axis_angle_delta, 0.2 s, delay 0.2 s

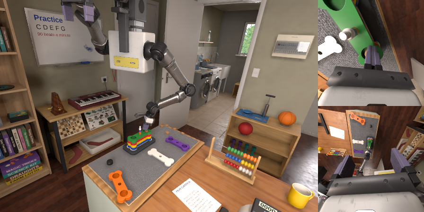R 569 100 818, 0 0 -100, 0 -100 0, 94. L 160 204 128, 17 -24 -96, -82 -57 0, 0. Base. Camera 1116 670 763, -86 -33 -39, -38 92 6

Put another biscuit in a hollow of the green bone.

right position: 0.0 0.0 0.0
left position: 0.0 0.0 -0.9; rotation: -0.08 -0.92 0.38 0.1; gripper: 0.0
base: 0.0 0.0 0.0
